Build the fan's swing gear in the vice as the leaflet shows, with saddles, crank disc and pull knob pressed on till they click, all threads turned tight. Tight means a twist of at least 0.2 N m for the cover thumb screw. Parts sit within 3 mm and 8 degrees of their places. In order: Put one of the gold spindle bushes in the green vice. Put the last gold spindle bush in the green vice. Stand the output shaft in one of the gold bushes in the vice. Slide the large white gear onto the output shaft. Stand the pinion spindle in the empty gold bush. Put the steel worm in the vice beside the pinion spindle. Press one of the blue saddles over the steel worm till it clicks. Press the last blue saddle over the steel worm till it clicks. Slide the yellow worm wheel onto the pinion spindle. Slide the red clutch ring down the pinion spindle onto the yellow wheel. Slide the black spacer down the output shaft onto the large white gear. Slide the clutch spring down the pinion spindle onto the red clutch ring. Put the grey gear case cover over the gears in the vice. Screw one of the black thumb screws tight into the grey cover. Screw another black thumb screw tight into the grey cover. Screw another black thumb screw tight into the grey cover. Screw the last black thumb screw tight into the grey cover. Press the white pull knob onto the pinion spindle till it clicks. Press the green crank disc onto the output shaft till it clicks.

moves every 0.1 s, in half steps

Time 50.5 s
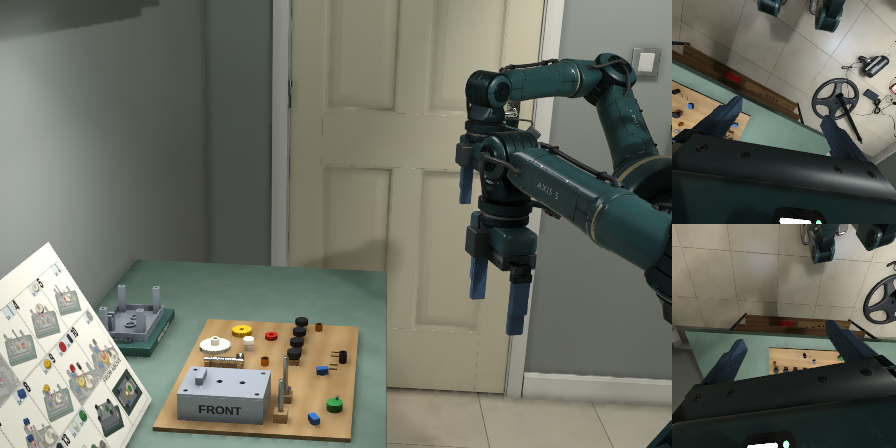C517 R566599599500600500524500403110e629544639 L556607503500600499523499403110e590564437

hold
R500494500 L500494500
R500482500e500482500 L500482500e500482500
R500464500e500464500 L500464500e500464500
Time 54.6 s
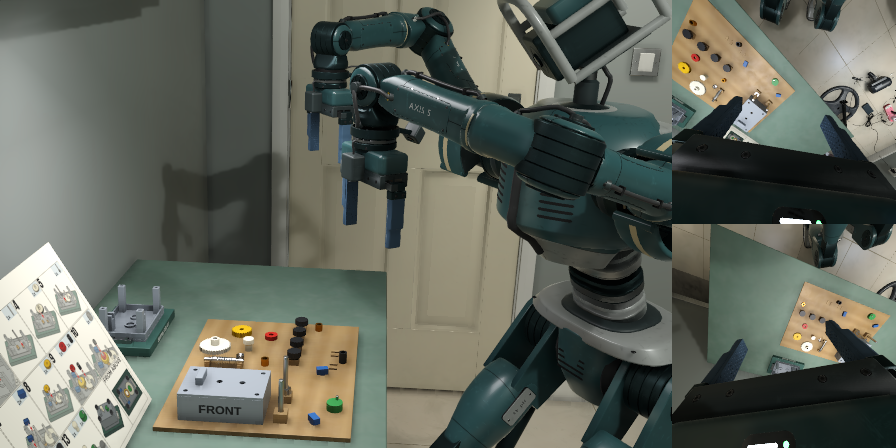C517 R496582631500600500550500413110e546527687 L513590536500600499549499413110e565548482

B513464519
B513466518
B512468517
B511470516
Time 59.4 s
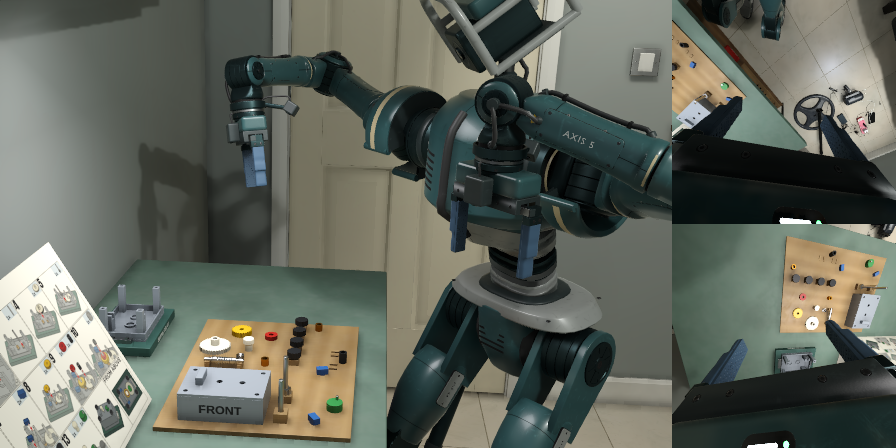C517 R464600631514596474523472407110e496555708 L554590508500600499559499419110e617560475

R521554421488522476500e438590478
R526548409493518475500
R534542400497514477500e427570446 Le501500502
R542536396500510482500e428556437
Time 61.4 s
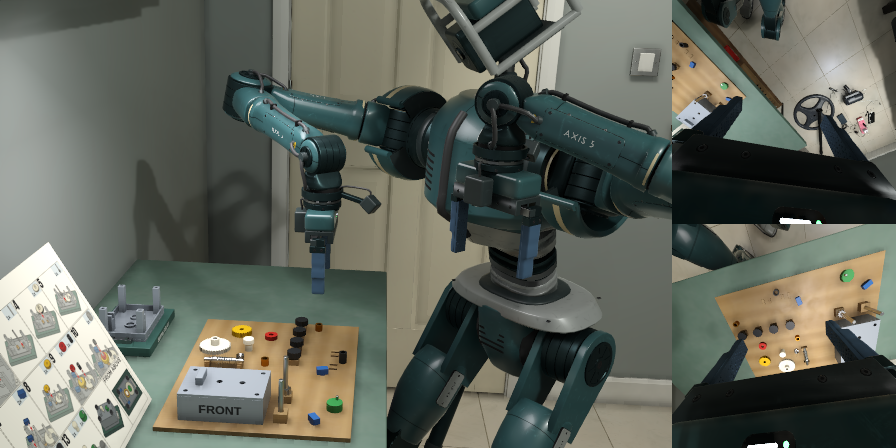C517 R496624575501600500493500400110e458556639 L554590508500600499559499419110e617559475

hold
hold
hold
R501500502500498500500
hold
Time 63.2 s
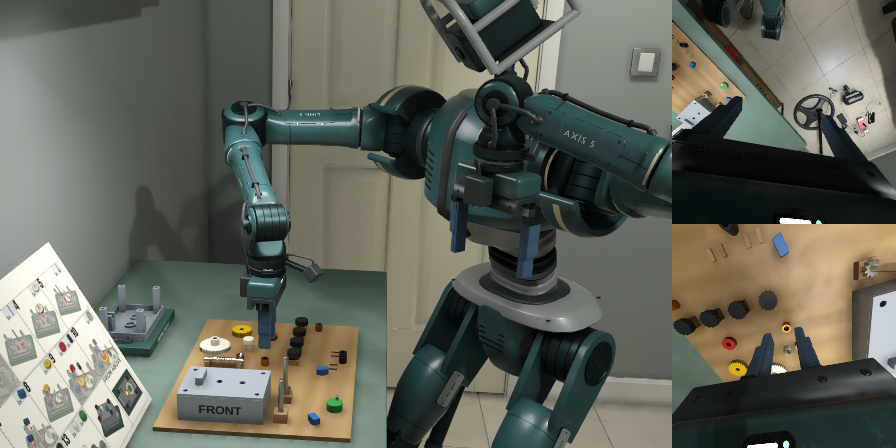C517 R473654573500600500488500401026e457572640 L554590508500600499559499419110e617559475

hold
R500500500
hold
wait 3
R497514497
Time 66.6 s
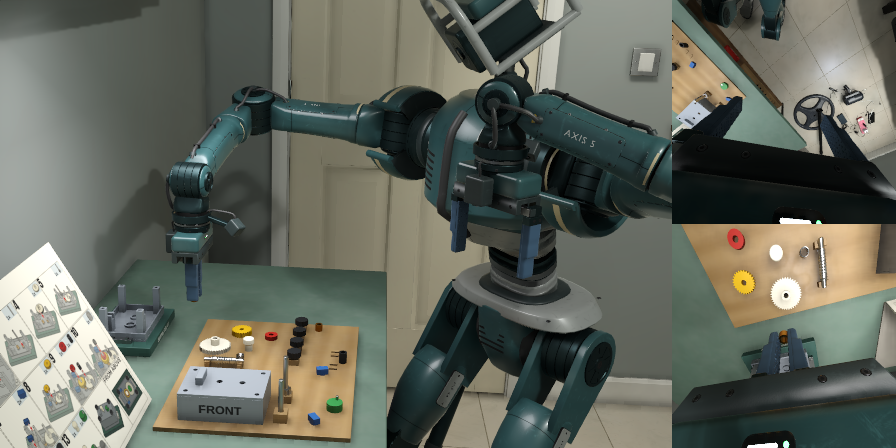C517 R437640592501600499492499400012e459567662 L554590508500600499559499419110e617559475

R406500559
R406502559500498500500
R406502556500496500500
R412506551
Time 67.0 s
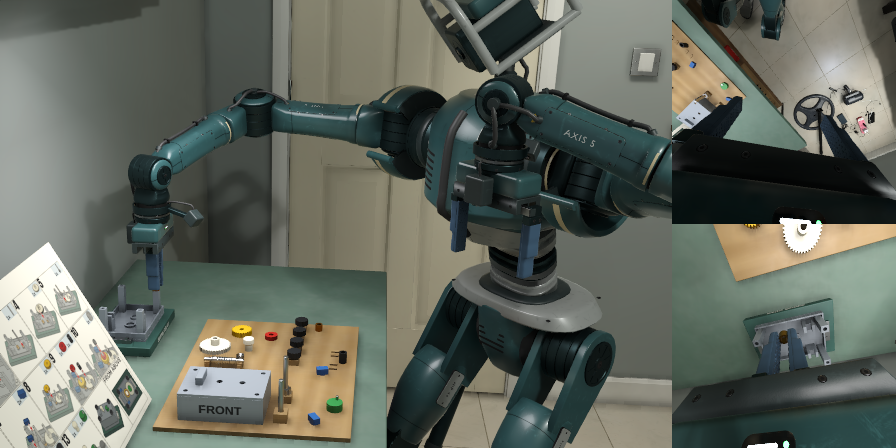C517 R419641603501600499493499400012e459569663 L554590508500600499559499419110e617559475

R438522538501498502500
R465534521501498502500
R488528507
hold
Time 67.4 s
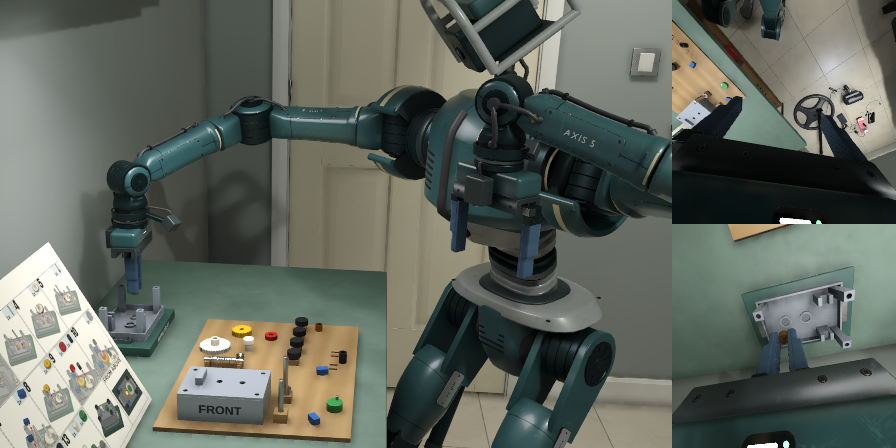C517 R408646609501600500495500400012e459572660 L554590508500600499559499419110e617559475

R500500500
hold
hold
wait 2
R500518497
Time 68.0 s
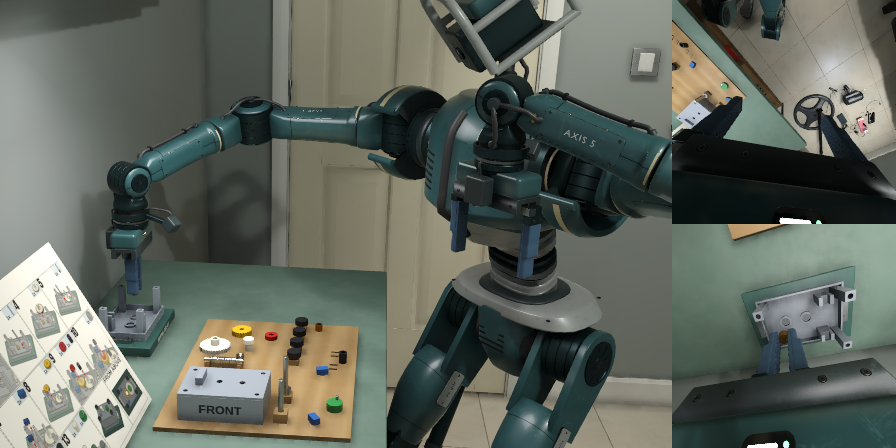C517 R407646609501600500495500400012e459572660 L554590508500600499559499419110e617559475

R501536494
R500544497e498510488
R500538500498500501500
R500522500
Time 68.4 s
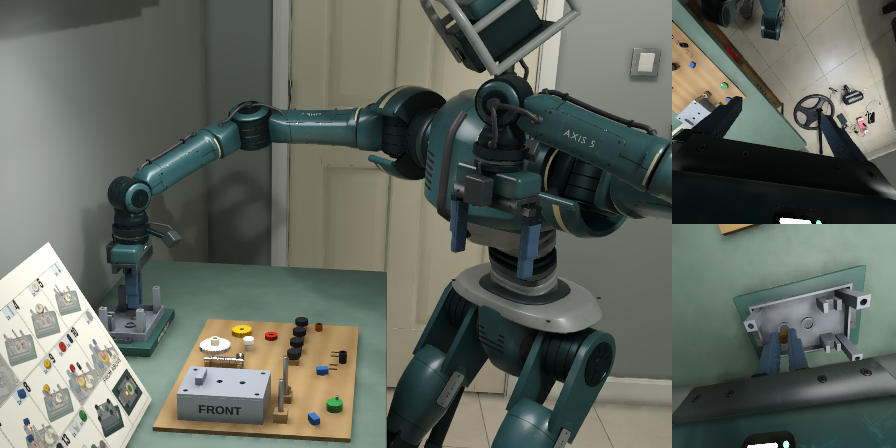C517 R408654609501600500495500400012e458574658 L554590508500600499559499419110e617559475

hold
hold
R500500500
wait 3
R500508500
R502516499
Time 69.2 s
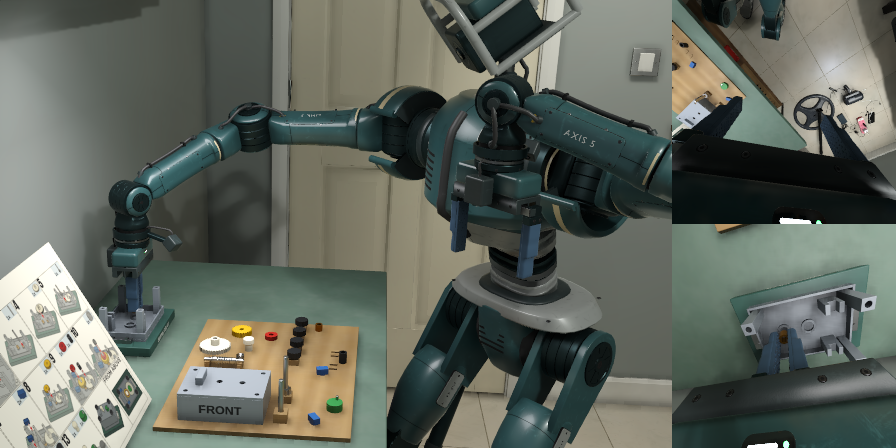C517 R408655609500600499495499400012e458575658 L554590508500600499559499419110e617559475

R502516499
R499510498
hold
hold
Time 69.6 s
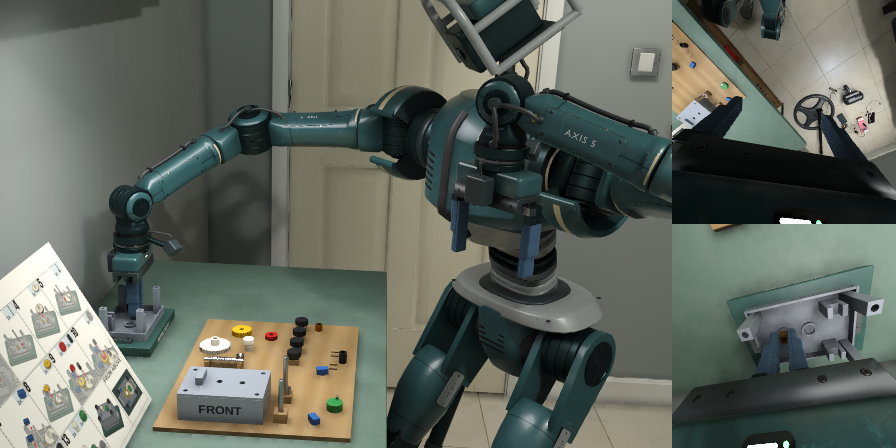C517 R408657608500600499495499400012e458576657 L554590508500600499559499419110e617559475

hold
hold
R500502500
R500504500
R500504500
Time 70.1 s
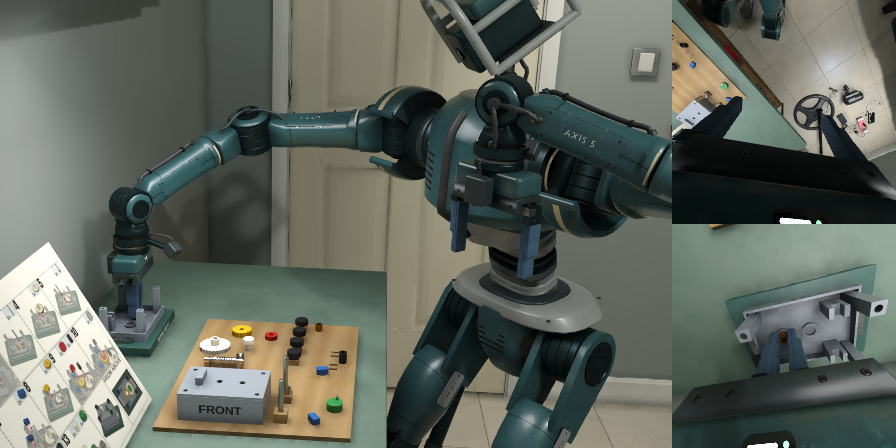C517 R408658608500600499495499400012e458576657 L554590508500600499559499419110e617559475

hold
hold
R500502500500500500510
hold
hold
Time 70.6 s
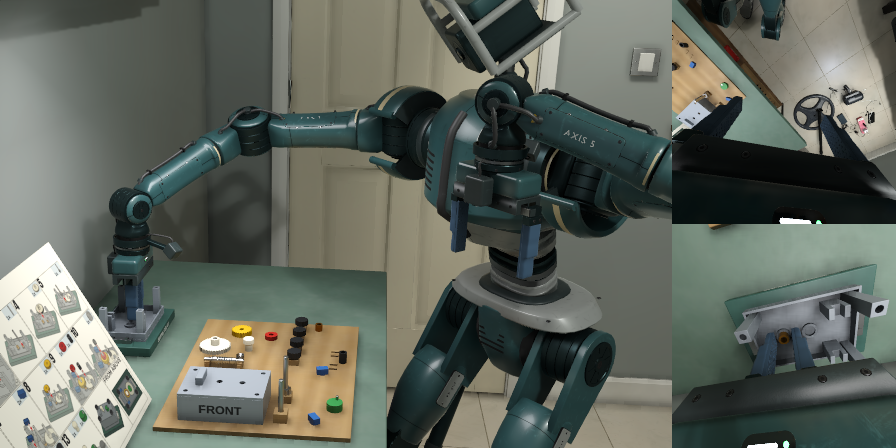C517 R408658608500600499495499400022e458577657 L554590508500600499559499419110e617559475

hold
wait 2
R500474500
R503444500
R516422500
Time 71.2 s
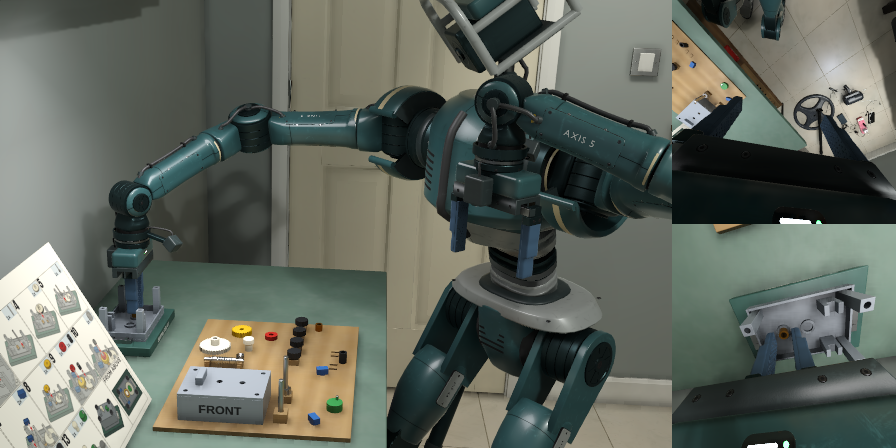C517 R408653608500600499495499400022e458574659 L554590508500600499559499419110e617559475

R534422501
R564448499502502499500
R592480500e519480552
R608500500502502499500e520486550
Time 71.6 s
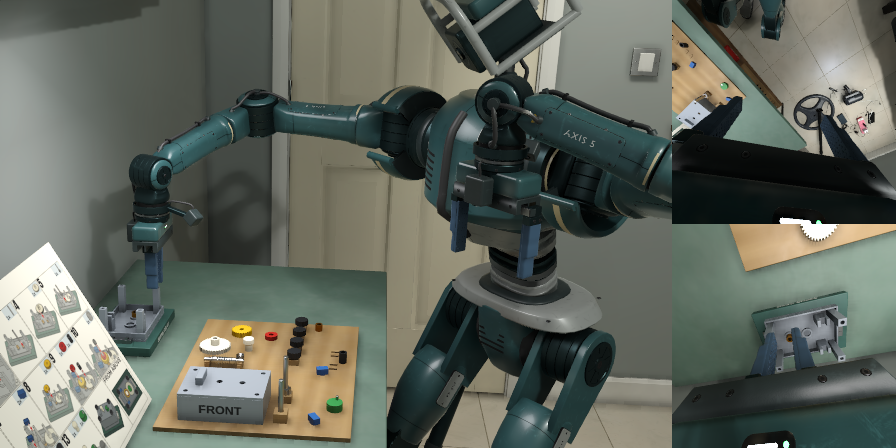C517 R420642609500600500494500400022e461569669 L554590508500600499559499419110e617559475

R610502498499504498500
R610502498
R608500500
R608502500502502499500
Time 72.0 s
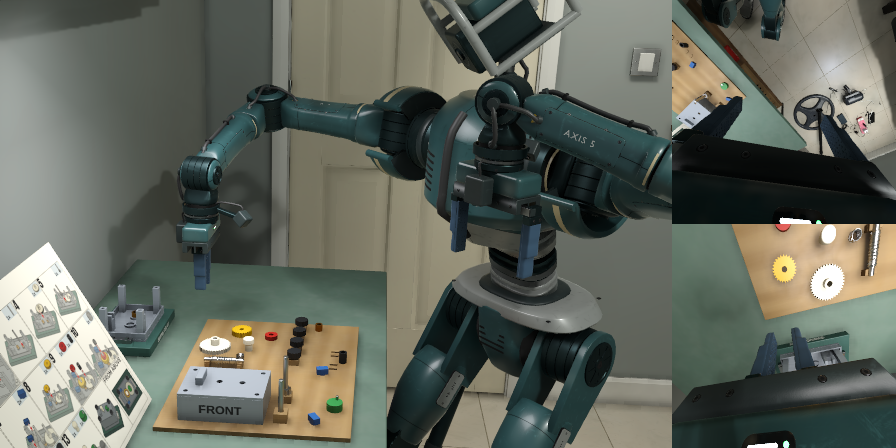C517 R443642609500600499492499400022e466568679 L554590508500600499559499419110e617559475

R607502498502504499500
R608500497
R610500498499502498500e507498512
R608500500499502498500
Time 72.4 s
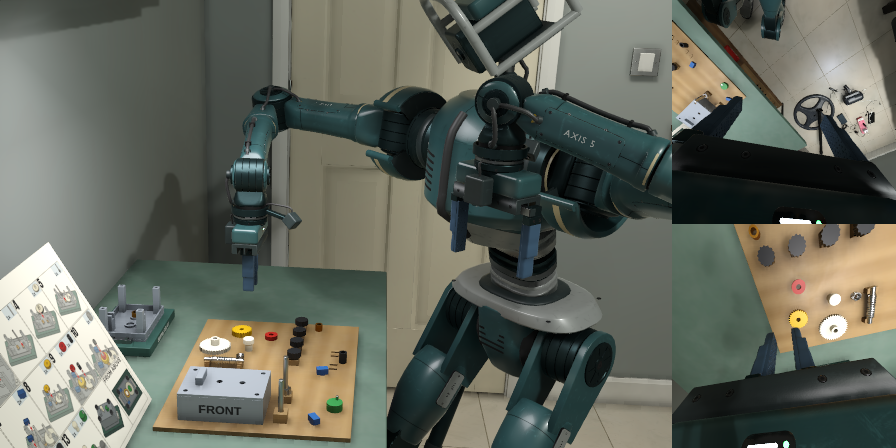C517 R465642609500600500490500400022e468569682 L554590508500600499559499419110e617559475

R607500498500502497500
R607504501503502495500
R604510501506502492500
R587530502507502489500
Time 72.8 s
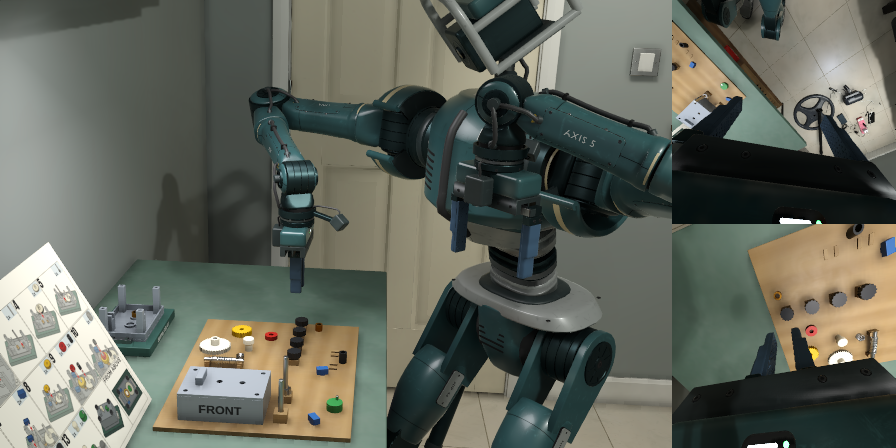C517 R485642610501600501489501401022e466570679 L554590508500600499559499419110e617559475

R564548502507502489500e477516456
R535556502502502496500
R514550499497500505500
R503530497
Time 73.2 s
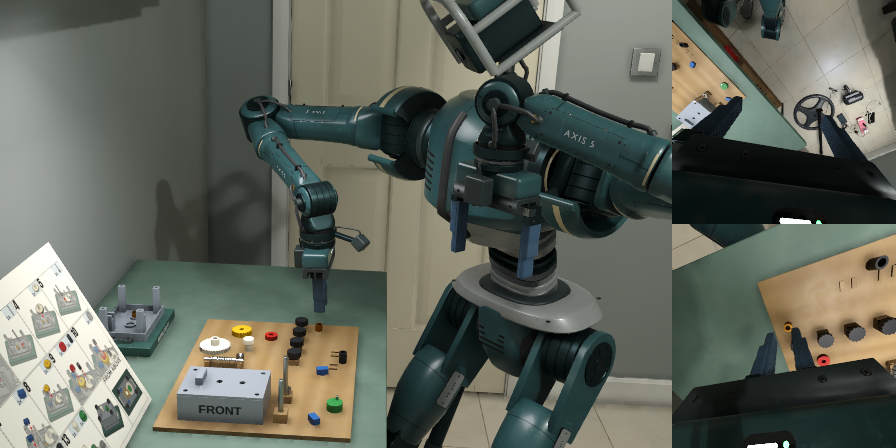C517 R496653610504600504488504401022e462574672 L554590508500600499559499419110e617559475

R500510500
hold
hold
hold
hold
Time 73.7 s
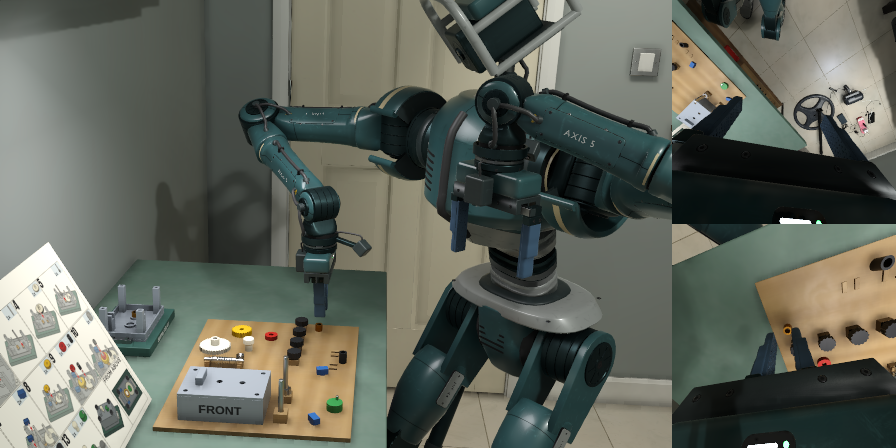C517 R496655610504600503488504401022e462575672 L554590508500600499559499419110e617559475

hold
R497516497497500503504
R496532495495500507500
R497538497
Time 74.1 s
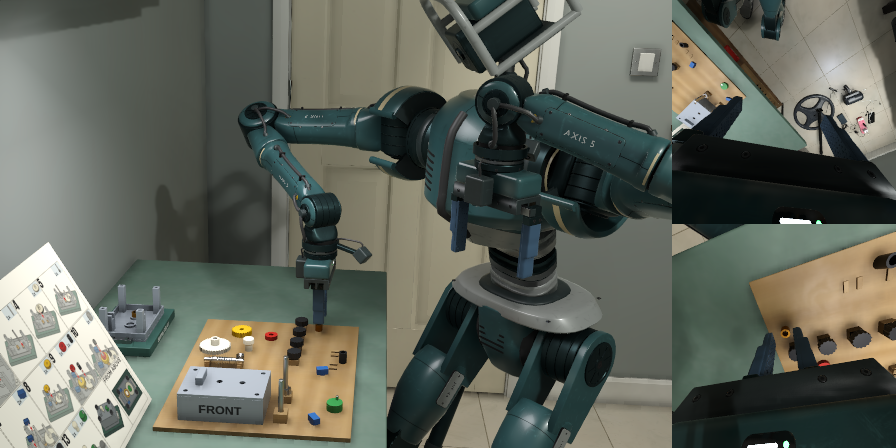C517 R496658610502600501488501401026e462577671 L554590508500600499559499419110e617559475

R497532497497500503500
R499520498
hold
hold
hold
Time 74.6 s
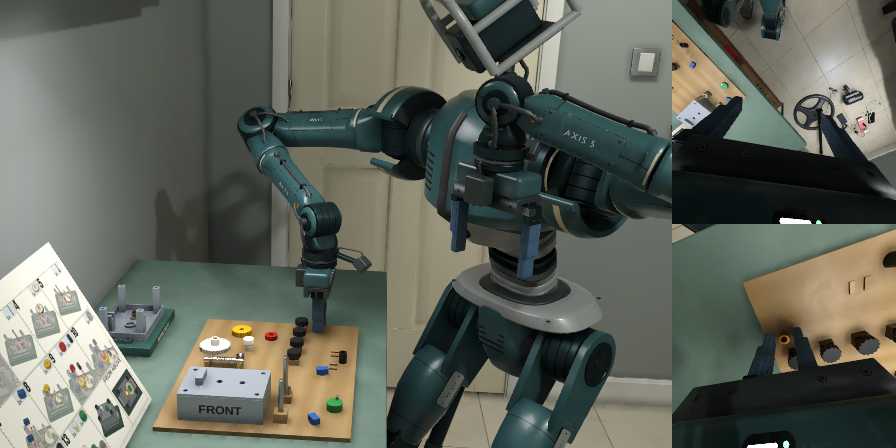C517 R496662609501600500488500401026e462579670 L554590508500600499559499419110e617559475

R500500500500500500474
hold
hold
hold
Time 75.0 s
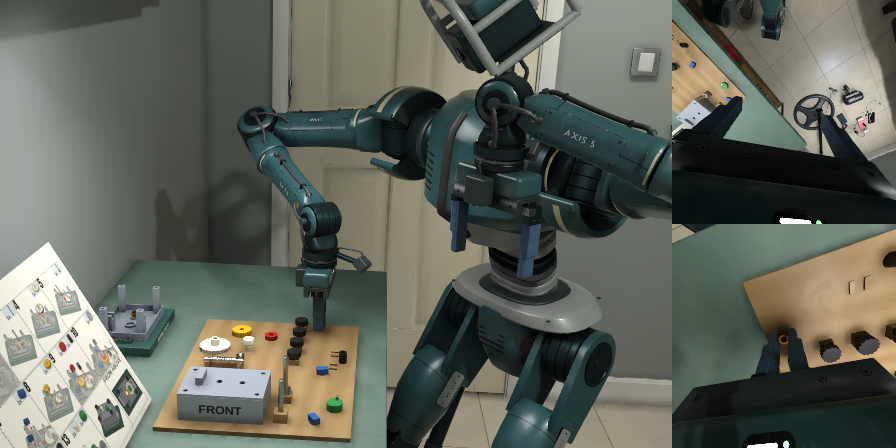C517 R496662609501600500488500401013e462579670 L554590508500600499559499419110e617559475

hold
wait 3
R500472500502500499500
R497442500503500497500e502468512
R480418498503500497500e506454523
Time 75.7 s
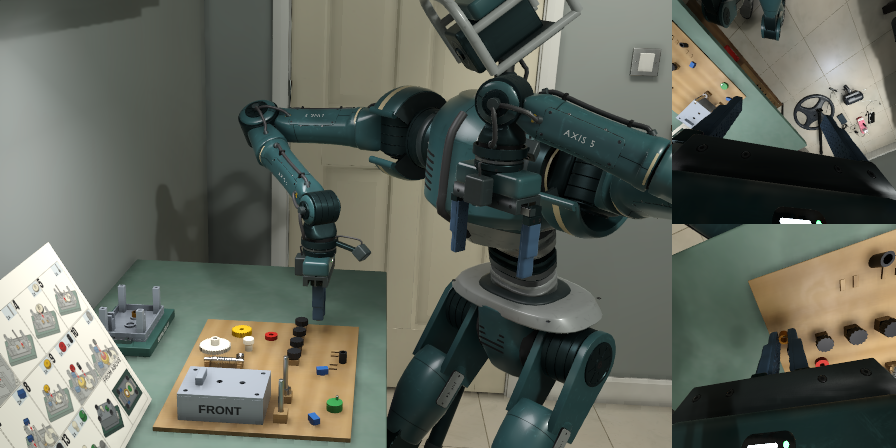C517 R495654609502600501488501401013e462576672 L554590508500600499559499419110e617559475

R461414496e514454533 Le500500500
R432432493500500500500
R407458490497498503500
R392482490
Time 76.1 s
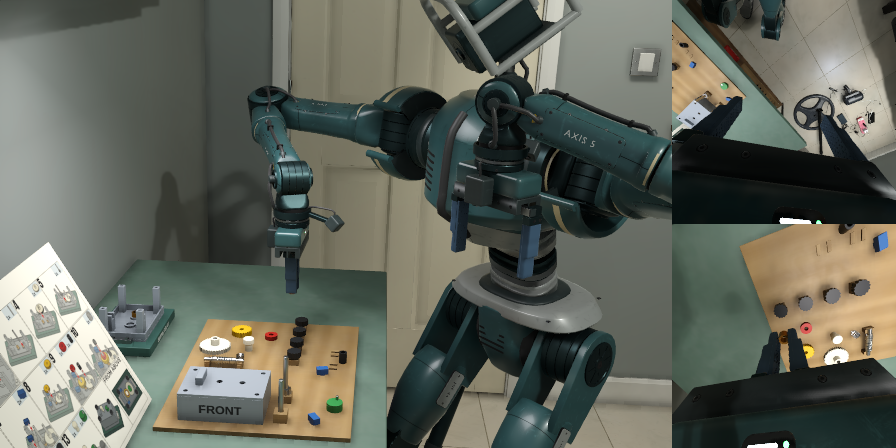C517 R480642608501600500489500401013e466569679 L554590508500600499559499419110e617559475

R390496492500498503500
R390500492
R392500490501498502500e491492486
R389500490500498500500e487490474
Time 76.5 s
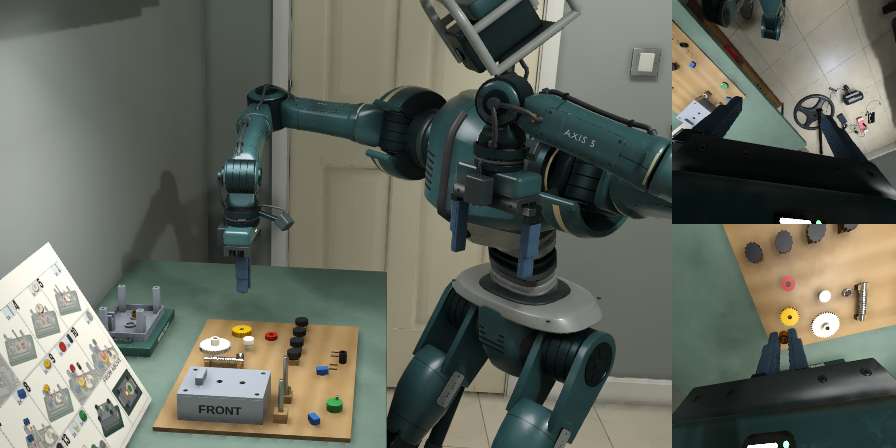C517 R457642605501600500490500400013e465568678 L554590508500600499559499419110e617559475

R389500490498498501500
R390502492498498501500
R392502490500496503500
R392500490
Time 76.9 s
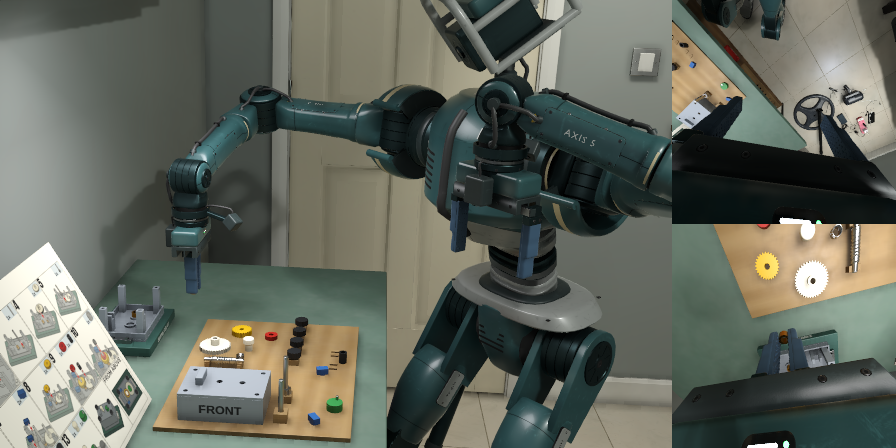C517 R437642603501600499492500400013e462568671 L554590508500600499559499419110e617559475

R392500490501498502500
R392504490e481504438
R397510491501498502500e480506428
R420530493
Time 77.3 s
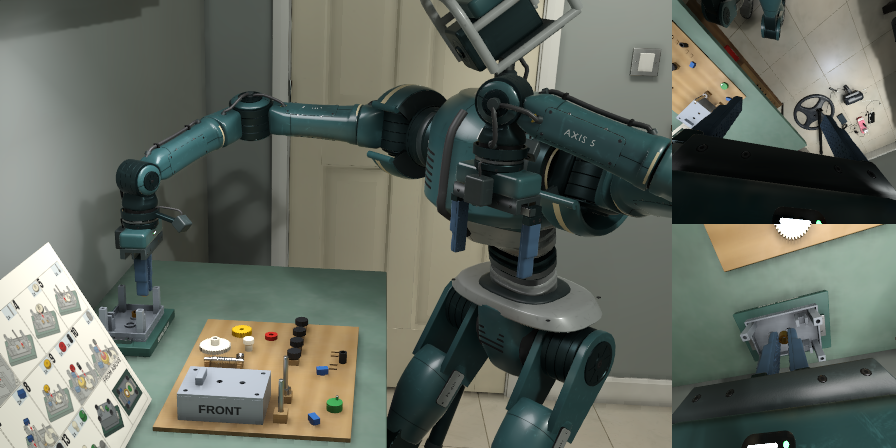C517 R412643600501600500493500400013e458569658 L554590508500600499559499419110e617558475

R446552497
R473560499
R489554499
R499532498
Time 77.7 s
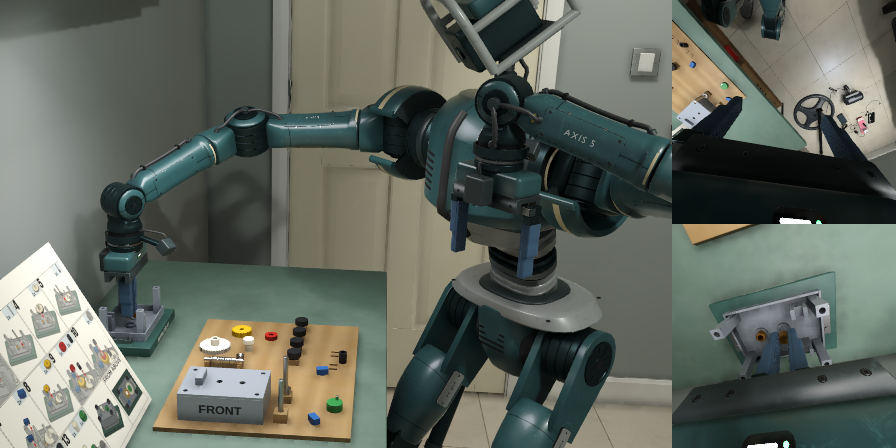C517 R407654600501600500493500400013e457575650 L554590508500600499559499419110e617559475

R500512500
hold
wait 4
R501508502500498500500
R501516502
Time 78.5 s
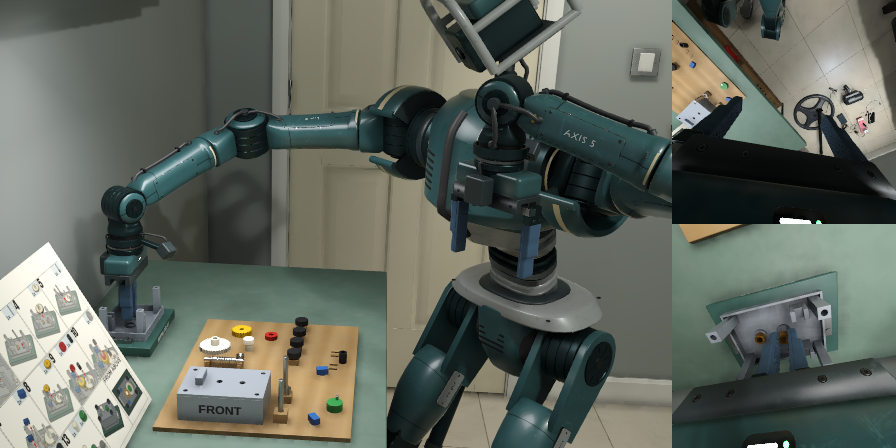C517 R407655599501600500493500400013e457576650 L554590508500600499559499419110e617559475

R500518500
R500512497
hold
R502506499499500498500
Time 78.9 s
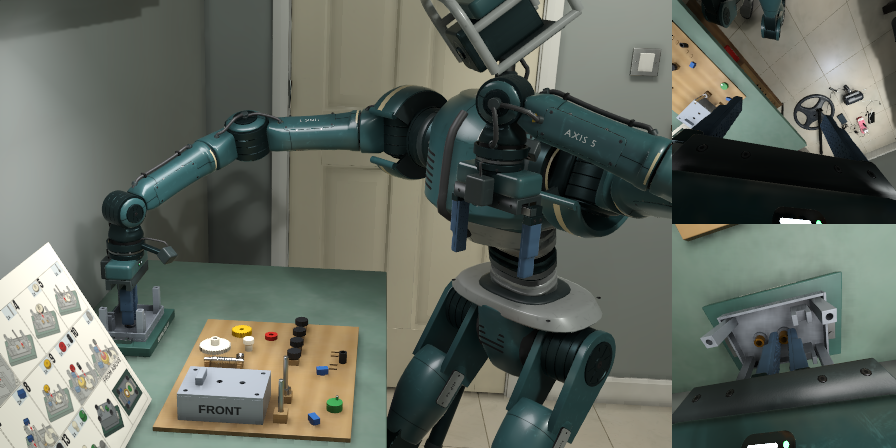C517 R407657600500600500494500400013e457578649 L554590508500600499559499419110e617559475

hold
hold
hold
R499506498
hold
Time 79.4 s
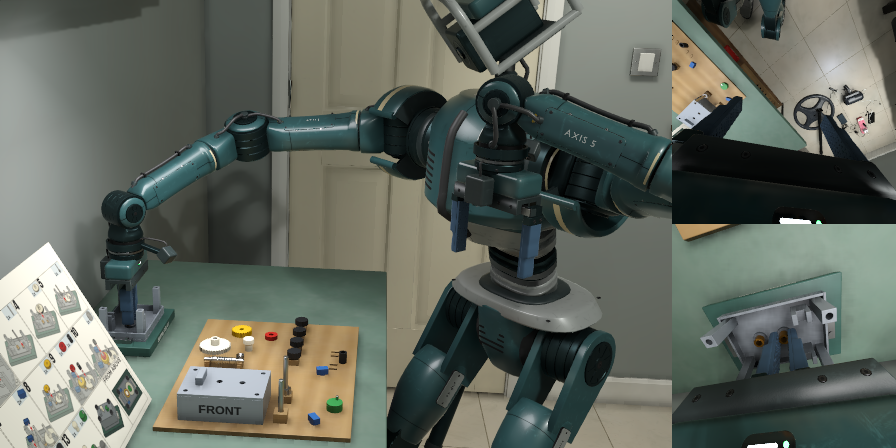C517 R407657600501600500494500400013e457578649 L554590508500600499559499419110e617559475

R500506497
R500506497498500501500
R503506497
hold
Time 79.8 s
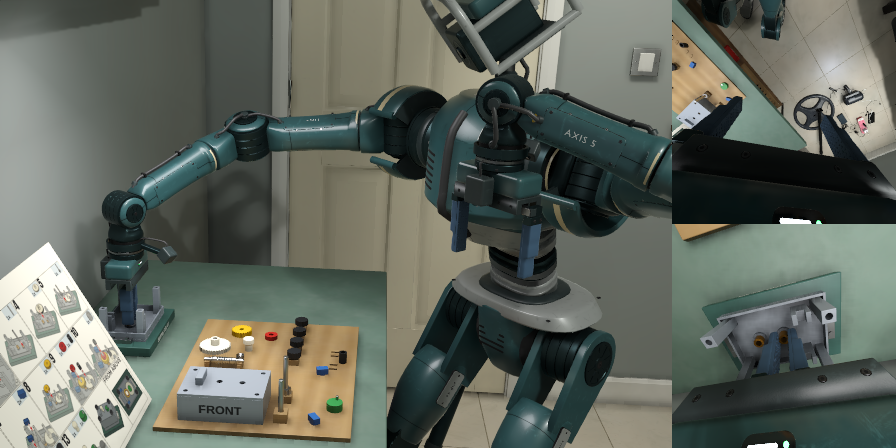C517 R407657600500600499494499400013e457578650 L554590508500600499559499419110e617559475

R503506500
hold
R500500503
R498500501
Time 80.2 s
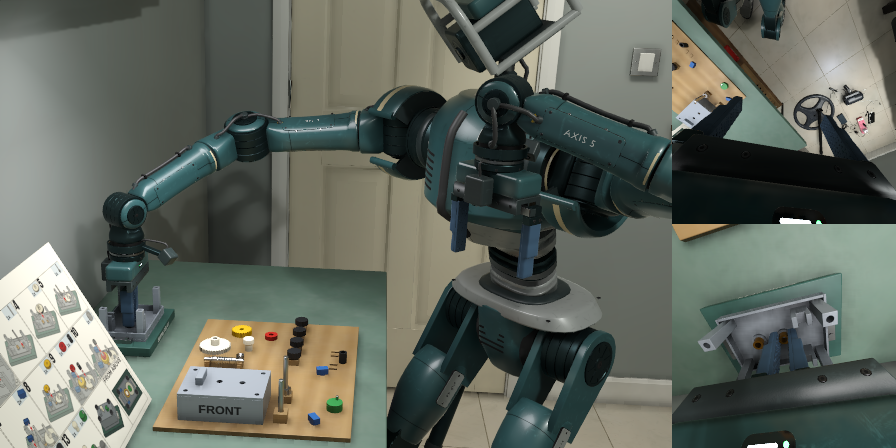C517 R407658600501600499494499400013e457578650 L554590508500600499559499420110e617559475

hold
R497500500
hold
R500500500
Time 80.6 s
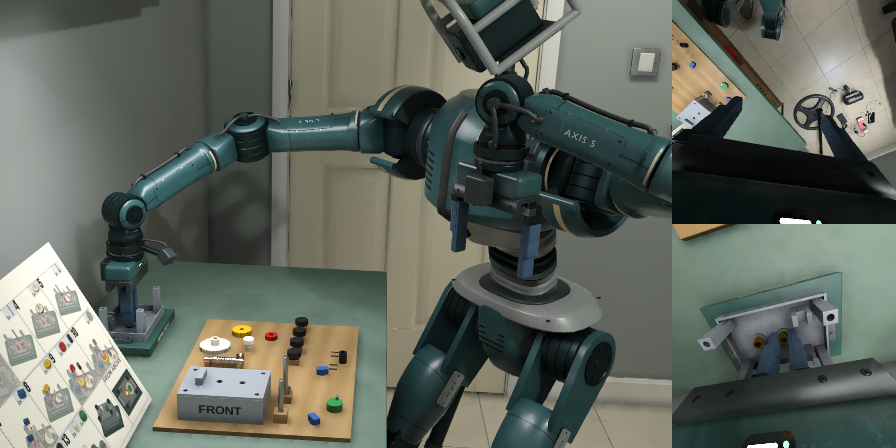C517 R407658600501600499494499400013e457578649 L554590508500600499559499419110e617559475

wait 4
R500502500
R500504500
hold
R500504500
hold
hold
R500504500500500500510
hold
